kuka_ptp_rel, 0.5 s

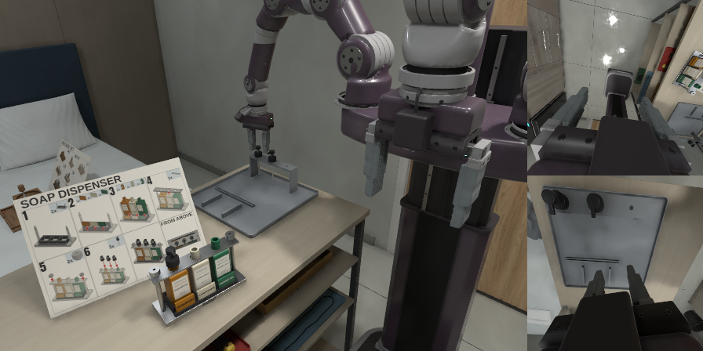R joints 92 37 40 82 1 21 71, 45 -577 208, 1 0 -100, -27 96 0, 42. L joints -9 26 0 99 0 55 9, 467 122 464, 0 0 -100, 0 -100 0, 94. Torso joints 921. Base. Camera 854 261 692, -62 -64 -45, -70 71 -4

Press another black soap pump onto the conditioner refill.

R: PTP_REL {A1 12.15, A2 11.62, A3 -7.14, A4 -13.31, A5 0.39, A6 8.83, A7 0.17}
L: PTP_REL {A1 0.04, A2 0.06, A3 -0.01, A4 -0.06, A5 0.01, A6 0.02, A7 -0.05}
